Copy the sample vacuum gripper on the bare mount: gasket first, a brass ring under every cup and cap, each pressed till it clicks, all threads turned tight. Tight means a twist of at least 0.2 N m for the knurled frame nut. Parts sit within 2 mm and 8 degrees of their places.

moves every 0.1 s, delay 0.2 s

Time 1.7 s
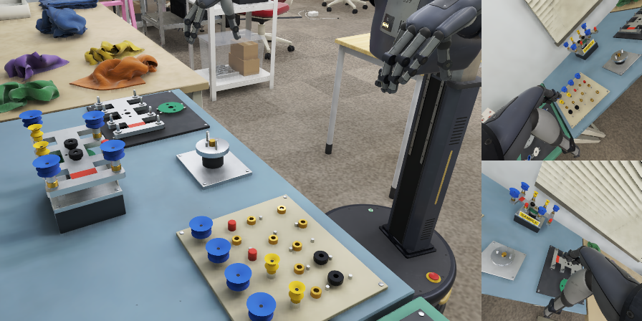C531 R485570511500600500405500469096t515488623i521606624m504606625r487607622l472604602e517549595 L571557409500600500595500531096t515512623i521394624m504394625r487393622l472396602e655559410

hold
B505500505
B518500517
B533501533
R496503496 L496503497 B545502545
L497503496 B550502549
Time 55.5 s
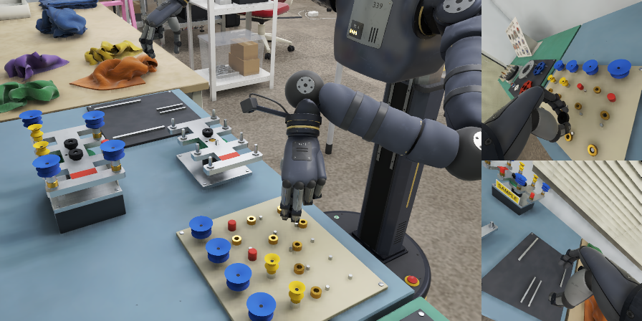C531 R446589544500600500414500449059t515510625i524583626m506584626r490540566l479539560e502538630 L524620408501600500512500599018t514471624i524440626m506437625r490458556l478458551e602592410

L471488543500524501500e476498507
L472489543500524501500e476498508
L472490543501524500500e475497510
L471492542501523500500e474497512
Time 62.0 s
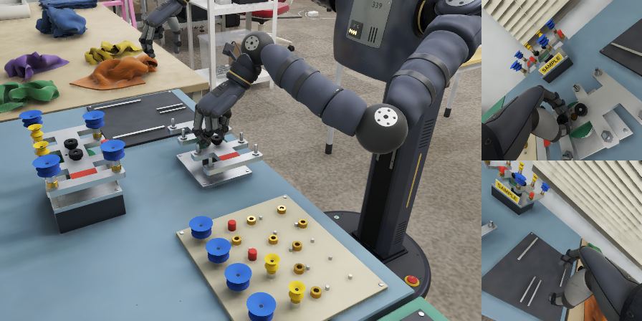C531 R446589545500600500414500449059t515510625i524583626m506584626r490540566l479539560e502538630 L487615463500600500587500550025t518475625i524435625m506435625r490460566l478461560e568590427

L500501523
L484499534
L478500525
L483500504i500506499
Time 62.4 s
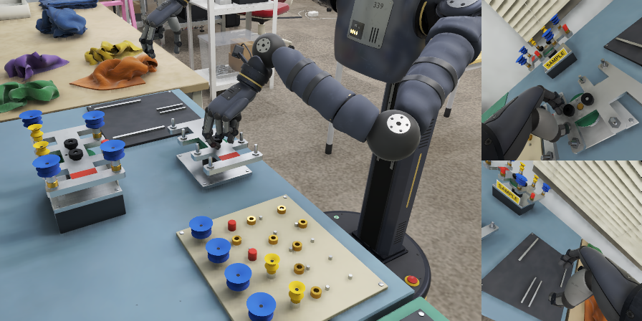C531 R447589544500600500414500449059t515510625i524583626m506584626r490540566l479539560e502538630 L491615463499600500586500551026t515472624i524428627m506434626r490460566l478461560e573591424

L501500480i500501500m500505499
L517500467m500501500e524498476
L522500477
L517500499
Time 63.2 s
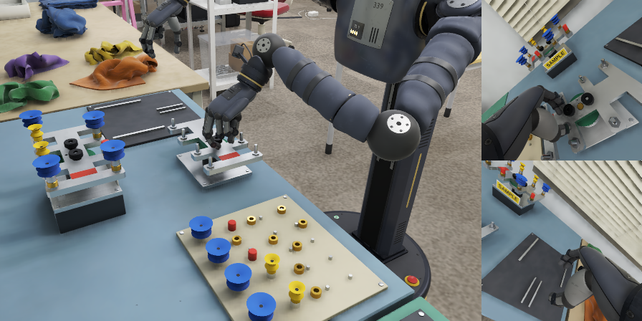C531 R447589544500600500414500449059t515510625i524583626m506584626r490540566l479539560e502538630 L491615463499600500586500551026t515472624i524428627m506435626r490460566l478461560e573591424

Li500502499m500508497
Lm500509497
L501500500i500499500m500510496
L494500496m499511496
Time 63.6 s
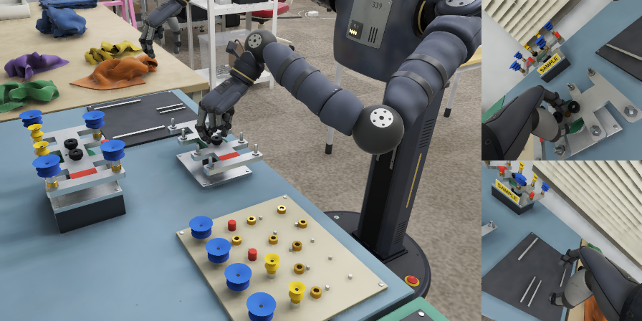C531 R446589545500600500414500449059t515510625i524583626m506584626r490540566l479539560e502538630 L488615469500600500586500550024t515472624i524436625m507428627r490460566l478461560e567591429

L490500490m499511496
L501499477m499508497
L516500467m500502499e523498477
L522501477m500498501
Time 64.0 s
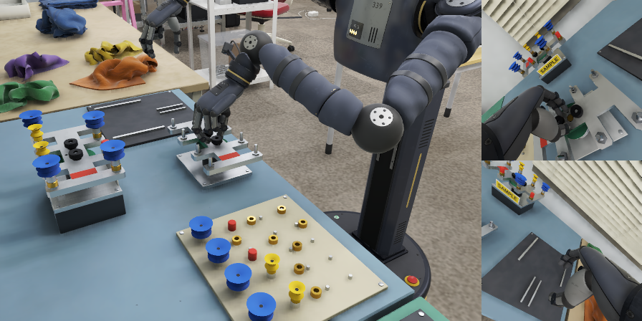C531 R446589545500600500414500449059t515510625i524583626m506584626r490540566l479539560e502538630 L485615466500600500587500550020t515472624i524435625m506439623r490460566l478461560e567590429

L517500498m500495502
L500500522
L483499534m500497501
L478500526
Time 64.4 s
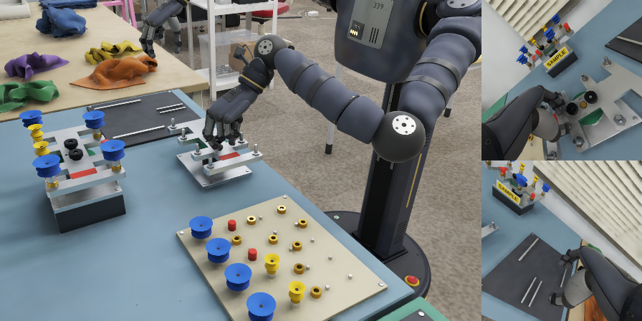C531 R447589544500600500414500449059t515510625i524583626m506584626r490540566l479539560e502538630 L493615460500600500586500551021t515472624i524434625m506436624r490460566l478461560e574591423

L484500506i500506500
L501500480i500501500m500504499
L517500466m500501500e524498477
L522501477
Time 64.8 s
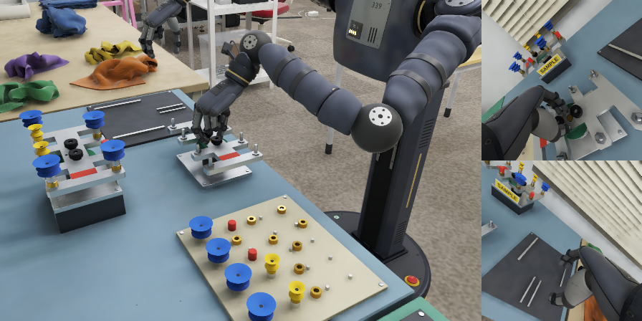C531 R446589545500600500414500449059t515510625i524583626m506584626r490540566l479539560e502538630 L485615466500600500587500550022t515472624i524435626m506434625r490460566l478461560e567590429

L516500499
L499500523
L483499534
L479500525
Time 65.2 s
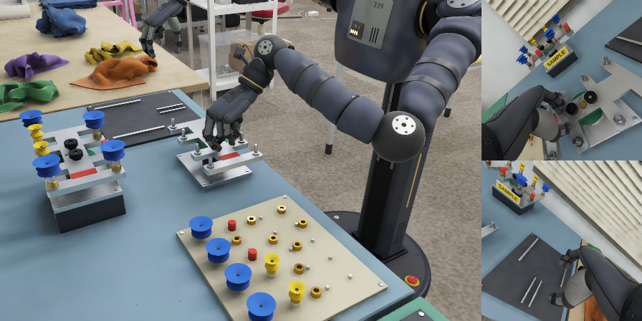C531 R447589544500600500414500449059t515510625i524583626m506584626r490540566l479539560e502538630 L493615460500600500586500551022t515472624i524434625m506435625r490460566l478461560e574591423

L484500504i500505499
L501500480m500504499
L517500467e524499477
L522501477e522500480
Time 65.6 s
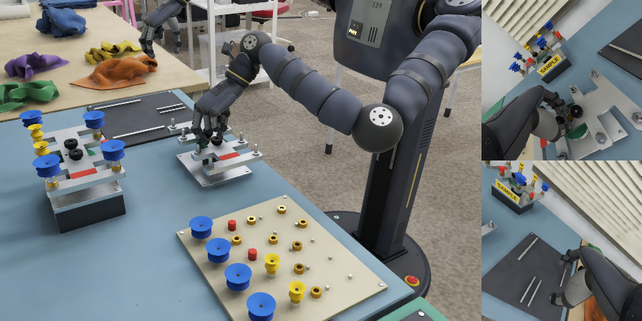C531 R446589545500600500414500449059t515510625i524583626m506584626r490540566l479539560e502538630 L485615466500600500587500550022t515472624i524435625m506434625r490460566l478461560e567590429

L516500499
L499500523
L483499534
L479500526
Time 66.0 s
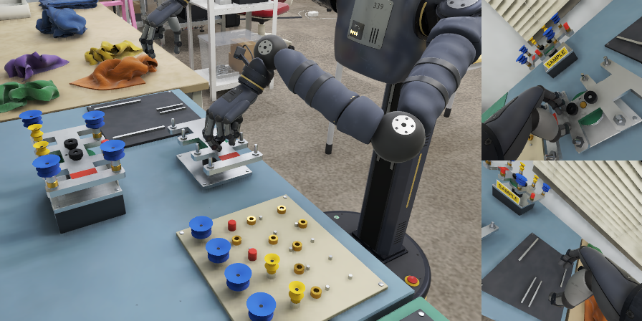C531 R447589544500600500414500449059t515510625i524583626m506584626r490540566l479539560e502538630 L493615460500600500586500551022t515472624i524434625m506435625r490460566l478461560e574591423

L484500505m501503499
L501500479m501504499
L517500466m500501500
L522500477e523500481
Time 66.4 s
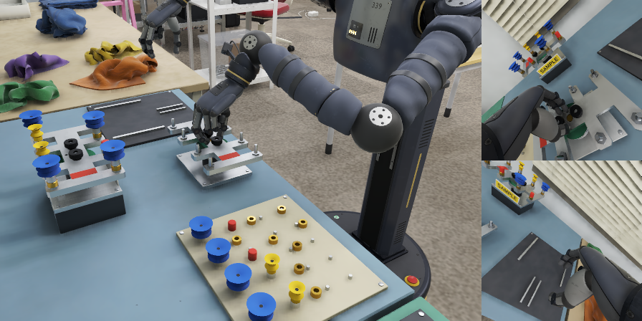C531 R446589545500600500414500449059t515510625i524583626m506584626r490540566l479539560e502538630 L485615466500600500587500550022t515472624i524435625m506434625r490460566l478461560e567590429

L516500499e510500492
L499500523
L484500534
L479500526
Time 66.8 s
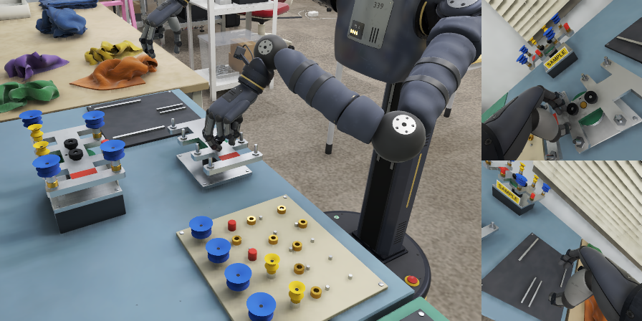C531 R447589544500600500414500449059t515510625i524583626m506584626r490540566l479539560e502537630 L493615460500600500586500551022t515472624i524435625m506435625r490460566l478461560e574591423

L484500505i499506499
L500500480i500501500
L516500467
L522500477
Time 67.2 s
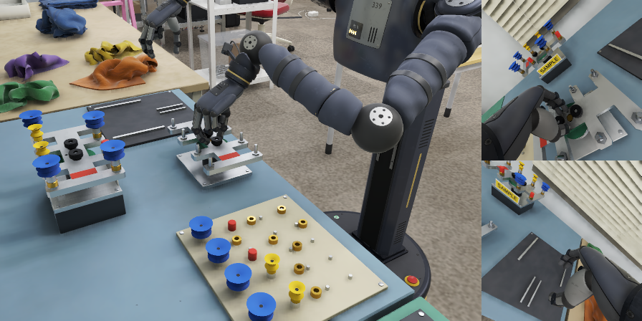C531 R446589545500600500414500449059t515510625i524583626m506584626r490540566l479539560e502538630 L485615466500600500587500550021t515472624i524436625m506435626r490460566l478461560e567590429

L517500499t497496499i500499500e511501492
L500500523t500499500e490500509
L483500534e475499521
L478500526
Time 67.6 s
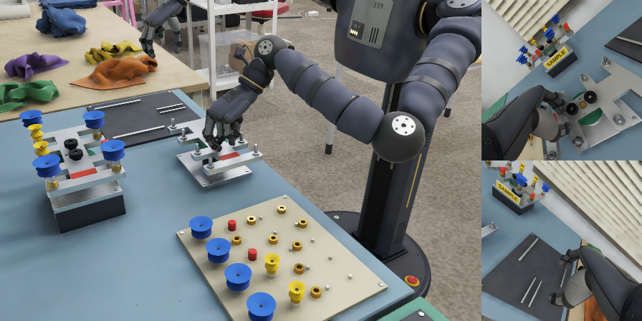C531 R447589544500600500414500449059t515510625i524583626m506584626r490540566l479539560e502538630 L493615460500600500586500551022t515472624i524434625m506435625r490460566l478461560e574591423

L483499506i500507499m501503499
L501499480i500502500
L516499466
L516500474i500499500
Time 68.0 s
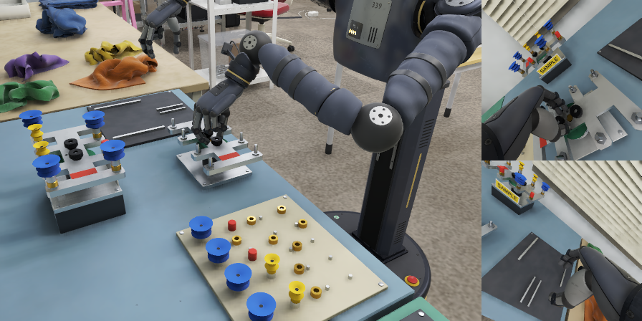C531 R446589545500600500414500449059t515510625i524583626m506584626r490540566l479539560e502538630 L485615466500600500586500550022t515472625i524435625m506435625r490460566l478461560e567590429

L509500490t497496499
L503499501
hold
hold
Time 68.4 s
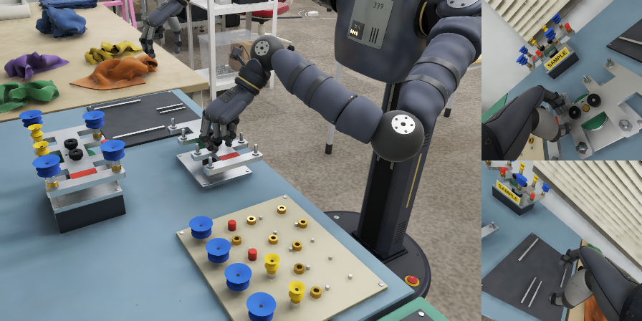C531 R447589544500600500414500449059t515510625i524583626m506584626r490540566l479539560e502538630 L491615457500600500586500550022t515472624i524435625m506435625r490460566l478461560e574590423

hold
Lt501500500
hold
Rt500508500i499492500m500491500 Lt500502500i500498500m500498500
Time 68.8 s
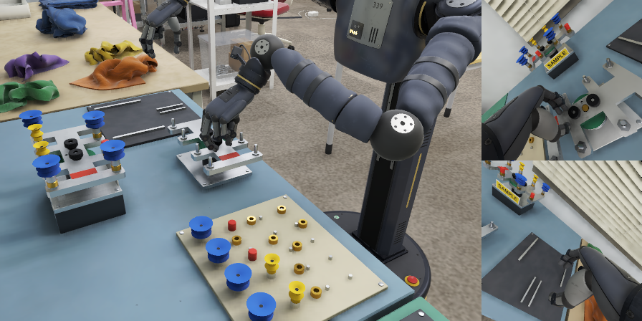C531 R447589544500600500414500449059t515510625i524583626m506584626r490540566l479539560e502538630 L491615458500600500586500550022t514471624i524435625m506435625r490460566l478461560e574590423

Rt500511500i499489500m500489500
R503501495500499500500t500501499i500500499m500499499 L501494499t500502500
R507503487500497500500t500506499i500498499m500497499r500500499l500500499 L501486497
R513505476500494500500t500502500i500497500m500497500r500501500l500499500 L506485487500501500500
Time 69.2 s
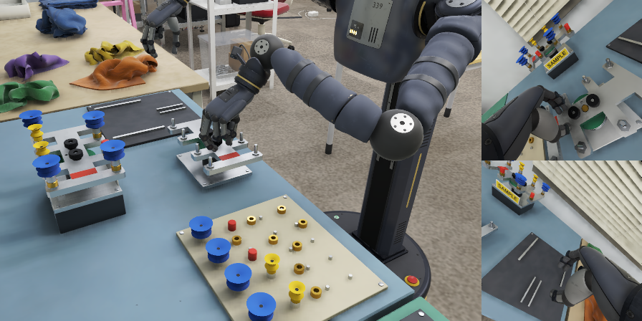C531 R447589544500600500414500449042t515518625i523575626m506575626r490540566l479539560e502538630 L491614458500600500586500550025t515473624i524433625m507433625r490460566l478461560e574590423

R518507465500491500500t500504500i500496500m500495500e487490480 L514490471500503500500
R523509458500489500500i500499500m500499500e484489474 L520497459500505500500e535493473
R525510454500487500500t500508499i500497500m500496499r500500498l500501499e483491471 L522504454501507500500e542494473
R526511453500485500500t500502500i500499500m500498500r500499500l500501500e483493468 L523508454501508500500e546495476
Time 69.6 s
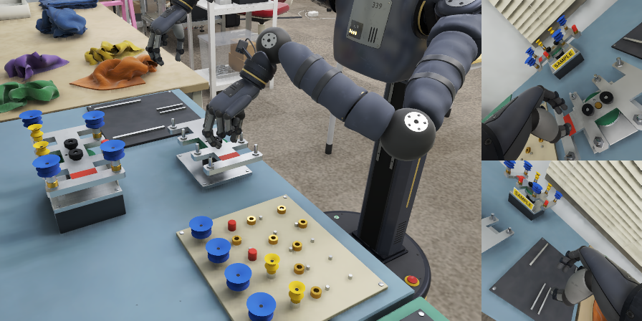C531 R452592533500600500420500441038t515520624i524573625m506573625r490541566l479538560e498535625 L494609450500600500588500548026t515474624i524433625m507433625r490460566l478461560e577588419

R525511454500484500500t500506499i500496499m500496499r500500499l500501499e483494466 L522511455500509500500e547494479
R524510455499483500500t500497500i500501500m500502500r500500501l500500501e485496465 L522512455500510500500
R524510454499483499500 L522513454500510500500
R525510454500483499500t500496501 L522515455500509500500
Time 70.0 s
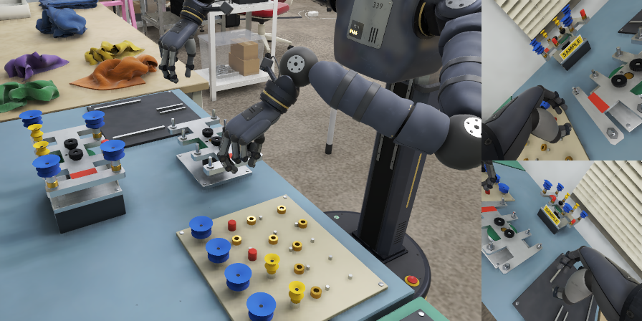C531 R463597512500600501435500424030t515525624i524570625m506570625r490540565l478540559e490532611 L504613430500600500593500536026t515474624i524433625m506433625r490460566l478461560e596585408

R525511454500483500500 L521515456500509500500
R525511454499484500500 L519515460500508500500
R524510455499484500500e493503458 L516514466500506500500
R524511455499485500500e496502455 L513513474
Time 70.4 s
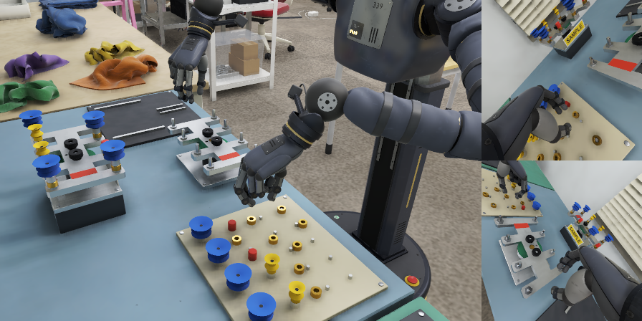C531 R474601492500600501457501410036t515521624i524573625m506572625r490540566l478539560e484532594 L513619410500600500597500522026t515474624i524433625m506433625r490460566l478461560e614582403

R524512455499487500500 L508512483500501500500
R522514460500490500500 L505510491500501500500
R518515466500493500500
R512516477499496500500
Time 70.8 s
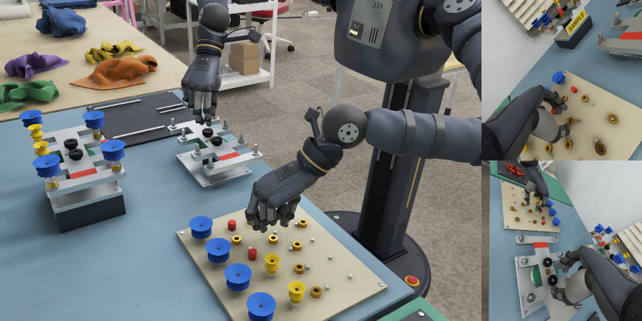C531 R484606472500600500477501403036t515521624i524573625m506572625r490540566l478539560e482533574 L518625400500600500598500518026t515474624i524433625m506433625r490460566l478461560e621580402

R506517489
R502513497
hold
R500501500
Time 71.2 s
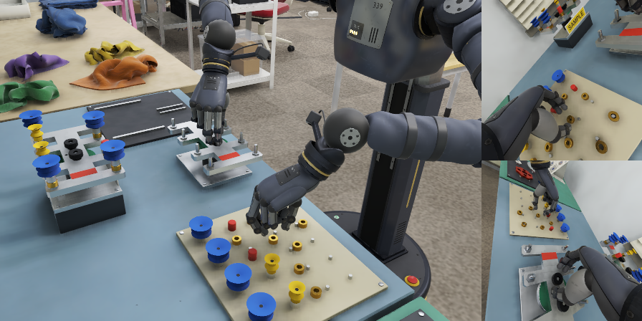C531 R489614464501600500482500402036t515521624i524573625m506572625r490540566l478539560e482538563 L518625400500600500598500518026t515474624i524433625m506433625r490460566l478461560e622580402

L500500500
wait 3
R500501500t500505500i500496500m500497500
R499503499500500501500t500506500m500496500
Rt500506500i500495500m500496500
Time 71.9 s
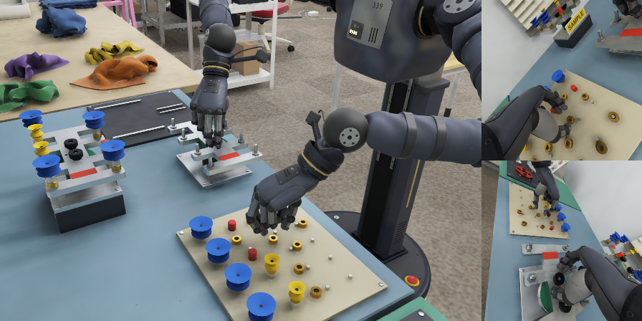C531 R489614463500600500482500402036t515521624i524572625m506572625r490540566l478539560e482539562 L518625400500600500598500518026t515474624i524433625m506433625r490460566l478461560e622580402

Rt500505500i500496500m500496500
Rt499500500i500496500m500496500
Ri500495500m500496500
Rt500499499i500495500m500496500
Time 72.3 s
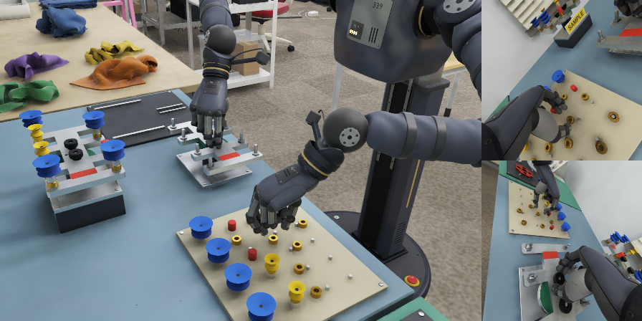C531 R488615463500600500482500402025t515526625i524566625m506567625r490540566l478539560e482540562 L518625400500600500598500518026t515474624i524433625m506433625r490460566l478461560e622580402

Ri500495500m500496500
Ri500495500m500496500
Ri500500499m500495500
Rt501512498i499495498m500496498r500500499l501500499
Rt502524493i498489496m500491495r500500497l501500497
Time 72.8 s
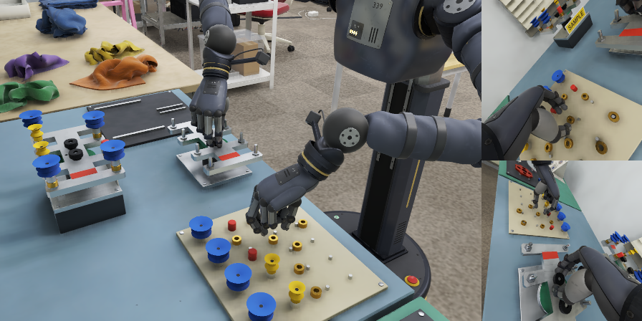C531 R488615463500600500482500402021t515525624i524561625m506561626r490540566l478539560e482540562 L518626400500600500598500518026t515474624i524433625m506433625r490460566l478461560e622580402

Rt502525492m499490494
Rt502521494m499491496r500500497l501500497
R500500500500501500500t503521493i498489496m499489495r500500497
R500500500500507500500r500500497l500500498
R500500500500513500500m500490496r500500497l500500498
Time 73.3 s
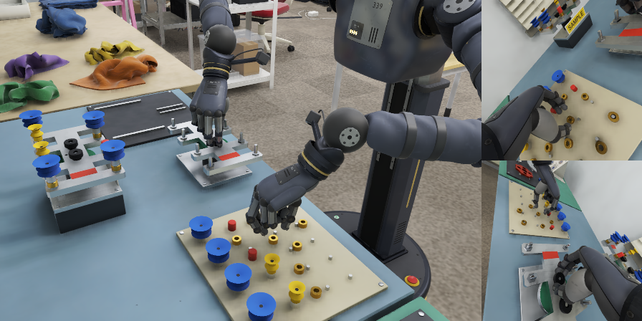C531 R488615463500600500481500402017t514528624i524560625m506561625r490540563l479539556e482540562 L518625400500600500598500518026t515474624i524433625m506433625r490460566l478461560e622580402

R500500500500517500500t504524492i498487496m500488495r500500497l500500498
R499500500500517500500t505528490i497486495m500486494l500501498
R499500500500514500500t505531488i497486494m500484492r500501498l500501498
R498500501500510500500m499484492r500501498l500501498
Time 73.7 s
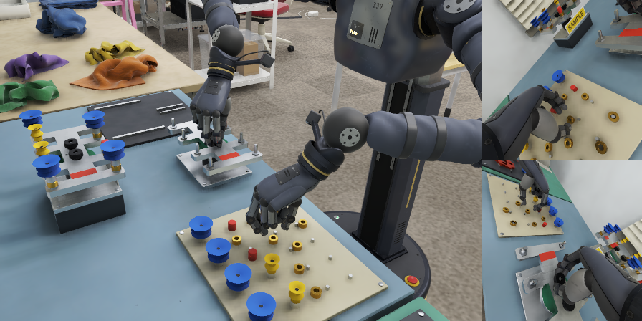C531 R489615463500600500463500407017t514528624i524558625m506562625r490540559l479539554e483539561 L518625400500600500598500518026t515474624i524433625m506433625r490460566l478461560e622580402

R498500501500507500500i498487495e501497497
R498499501500507501500t506530488i497488495r499501499l500501499
R498499501501507501500
R498500501501507500500
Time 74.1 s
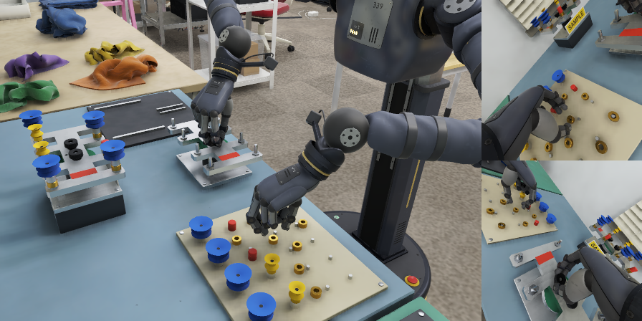C531 R489615463500600500450500413016t513528624i524557624m505562625r490541557l478541552e483540559 L518625400500600500598500518026t515474624i524433625m506433625r490460566l478461560e622580402

R498500502500507500500r500502499
R498500502500507500500
R498500502500507500500
R498500502500508500500
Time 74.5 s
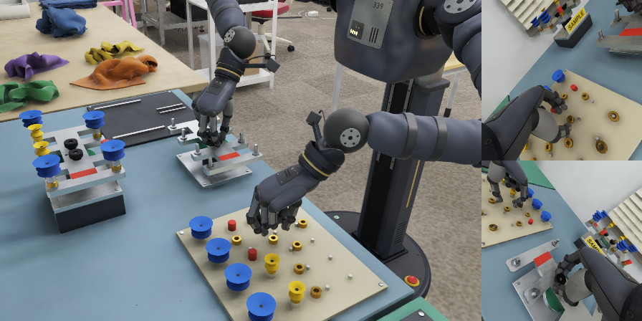C531 R489615463500600500442500419016t514529624i523558625m505562625r490543556l478541551e483539557 L518626400500600500598500518026t515474624i524433625m506433625r490460566l478461560e622580402

R498500502501508500500
R498500502501507500500
R498500502500507500500
R498500502500508500500
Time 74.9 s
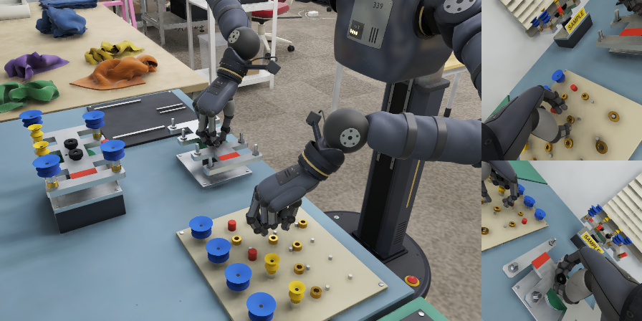C531 R489615463500600500433500425016t514529624i523558625m505562625r490543556l478541551e484540555 L518626400500600500598500518026t515474624i524433625m506433625r490460566l478461560e622580402

R498500502501508500500
R497500502501507501500m500482491
R497500503500507501500
R498500503500508500500
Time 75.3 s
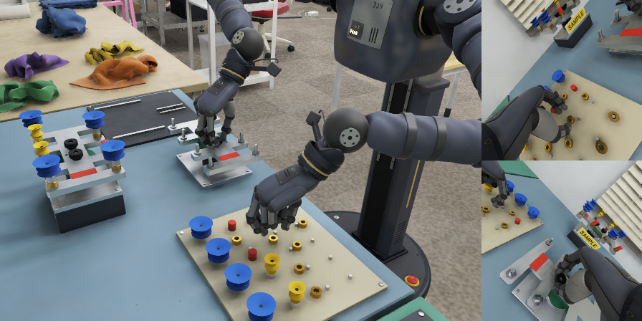C531 R489615463500600500426500433016t513529623i523558625m505563625r490543556l478541551e484540553 L518626400500600500598500518026t515474624i524433625m506433625r490460566l478461560e622580402

R498500503501508500500
R498500503501508500500
R498499503501507500500
R498500503501507500500t509529489m500481491
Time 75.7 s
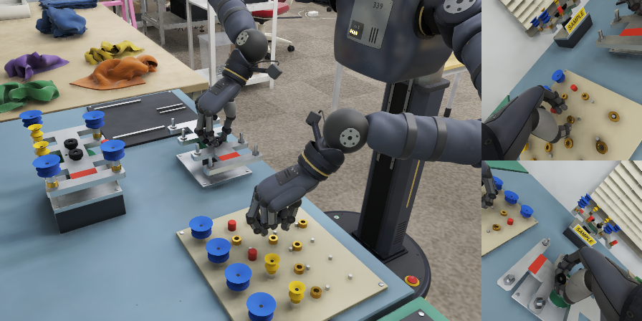C531 R489615462499600500420499440016t512529623i523558625m505563625r490543556l478541551e485540551 L518626400500600500598500518026t515474624i524433625m506433625r490460566l478461560e622580402

R498500503500508500500
R498499503500508500500
R499500502501507500500
R499500502501507500500t510530488
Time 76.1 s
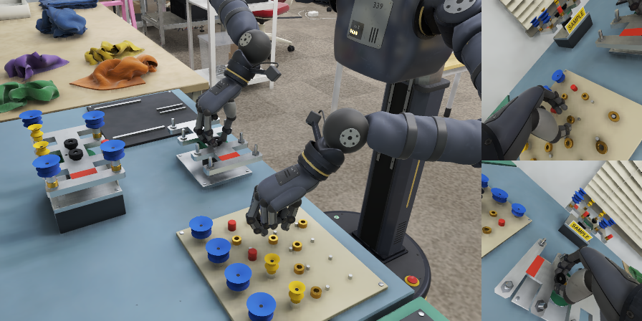C531 R488615463499600499414499449016t512529623i523559625m507562625r490543556l478541551e486540549 L518626400500600500598500518026t515474624i524433625m506433625r490460566l478461560e622580402

R499500502500508500500
R499500502500508500500
R499500502501507499500
R499500502501507499500t512530488
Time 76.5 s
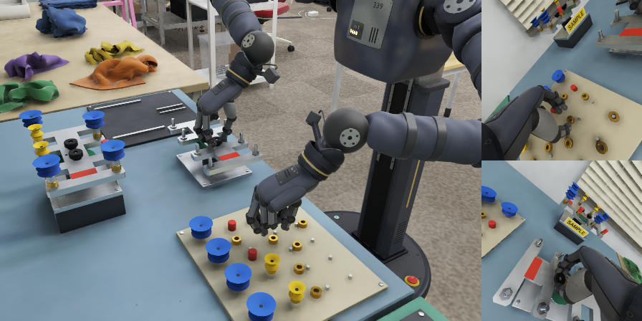C531 R488615463499600499409499458016t512529623i523558625m507562625r490543556l478541551e486541547 L518626400500600500598500518026t515474624i524433625m506433625r490460566l478461560e622580402

R499500502500508500500
R500500502500508500500
R500500502501507500500
R500500502501507500500
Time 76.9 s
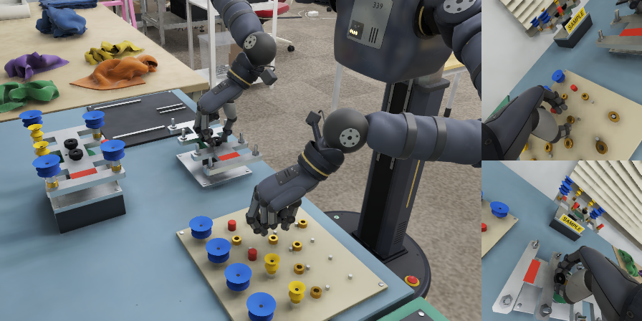C531 R488615463499600499405499468017t512529624i523559625m507562625r490543556l478541551e487541545 L518626400500600500598500518026t515474624i524433625m506433625r490460566l478461560e622580402

R500500502501508500500
R500500502500508499500t513530488
R500500502500508499500
R500500502501508500500
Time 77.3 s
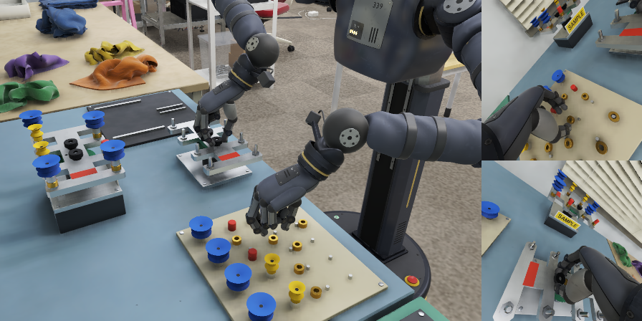C531 R488615463499600500403499478017t512529623i523559625m507562625r490543556l478541551e488541542 L518626400500600500598500518026t515474624i524433625m506433625r490460566l478461560e622580402

R500500503501507500500t503527489i498487495m498481490
R502499505501506499500t492513494m499487493
R505499505501504499500t492509496i498488495m500487494
Rt492510496i498487495m500487494
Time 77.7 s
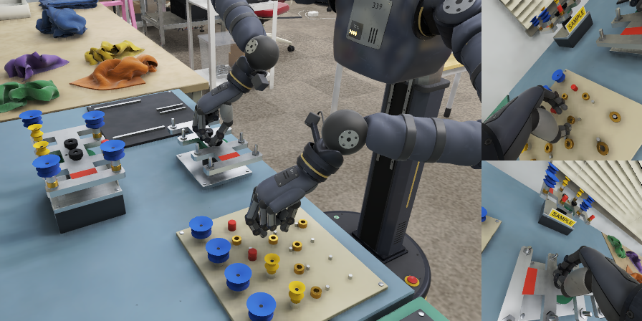C531 R487615462499600499401499488000t528549617i522554623m505557623r490543556l478541551e489542540 L517626399500600501598499518026t515474624i524433625m506433625r490460566l478461560e622580402

Rm499485494
Rt492511496i498486495
Rt494510495
R506499505t492502500i498493497m499492496r500499502l500500501
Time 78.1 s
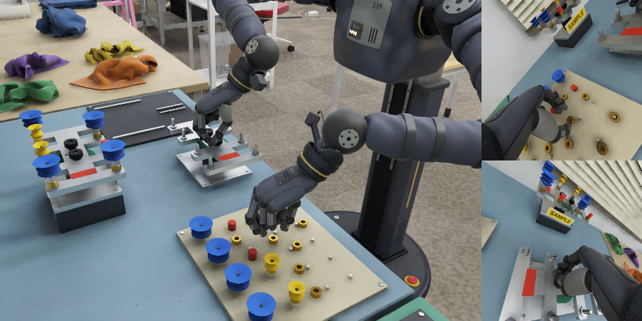C531 R487615462499600500400499491000t528549618i523555624m506557625r490543556l478541551e490542539 L517626399500600501598500518026t515474624i524433625m506433625r490460566l478461560e622580402

Rt491485505i500506500m499505499r500499504l500499503
R506499504t490473506i500514500m500513500r500497507l501498507
R506498504500498499500t489470507i501515500m500514500r500498507
R505499505501487499500t487467507m500510501r500499505
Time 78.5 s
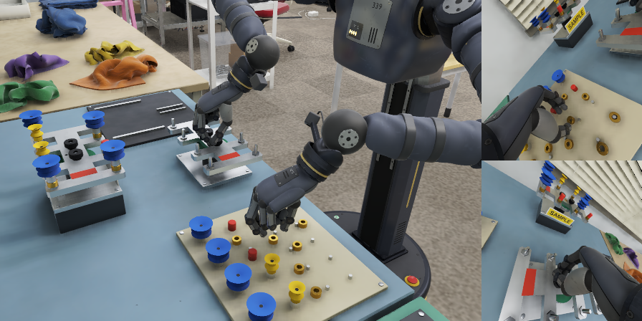C531 R487615462499600500400499491000t529549617i523558625m506561624r490542559l478541553e490542539 L517626399500600501598500518026t515474624i524433625m506433625r490460566l478461560e622580402

R502502504501475500500t485475503m500503501l500500502
R499500500500470500500t494495500r500500502
R500500500500470499500t499504500r500500501
R500499500500470499500t502507500
